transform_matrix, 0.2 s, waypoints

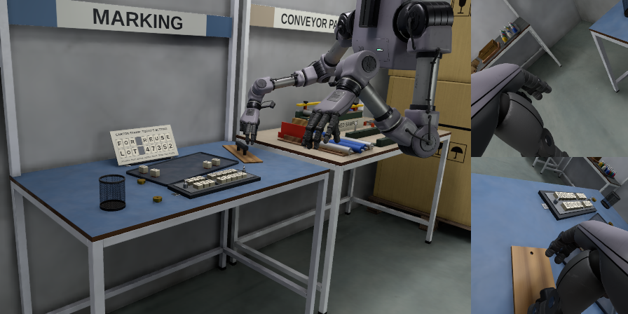R 349 -453 83, -1 0 -100, 47 88 -1, 70, tips 15 6 124, 25 91 125, 5 90 125, -11 40 66, -27 38 59. L 380 330 260, 1 0 -100, -91 -42 0, 96, tips 15 12 123, 26 -105 124, 5 -106 125, -16 -106 122, -40 -102 103. Base. Camera 865 1355 501, -23 -94 -26, -97 22 5
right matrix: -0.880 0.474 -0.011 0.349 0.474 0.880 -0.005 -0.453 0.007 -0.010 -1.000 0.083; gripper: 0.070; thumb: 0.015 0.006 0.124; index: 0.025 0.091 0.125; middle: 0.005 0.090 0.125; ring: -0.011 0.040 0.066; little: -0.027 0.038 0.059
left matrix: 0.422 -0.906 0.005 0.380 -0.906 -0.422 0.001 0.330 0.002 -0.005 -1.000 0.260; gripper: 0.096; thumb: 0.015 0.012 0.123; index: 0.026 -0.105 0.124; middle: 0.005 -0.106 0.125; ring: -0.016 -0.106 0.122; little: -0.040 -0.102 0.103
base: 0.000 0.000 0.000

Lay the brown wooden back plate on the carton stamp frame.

right matrix: -0.598 0.802 -0.001 0.361 0.802 0.598 -0.005 -0.476 -0.003 -0.003 -1.000 0.083; gripper: 0.050; thumb: 0.015 0.017 0.124; index: 0.024 0.081 0.125; middle: 0.005 0.079 0.125; little: -0.027 0.037 0.059
left matrix: 0.410 -0.912 -0.003 0.380 -0.912 -0.410 0.002 0.330 -0.004 0.002 -1.000 0.260
base: 0.000 0.001 0.000
